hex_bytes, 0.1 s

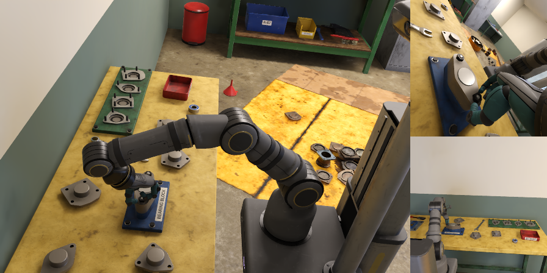R -80 771 763, 3 100 2, 88 -4 47, 15, tips 14 20 90, 14 59 92, 5 37 62. Base. Camera 836, 6 58 81, 99 -11 0

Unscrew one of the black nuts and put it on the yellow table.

800800800800800800E1D8068208008077E1800800800800800800800
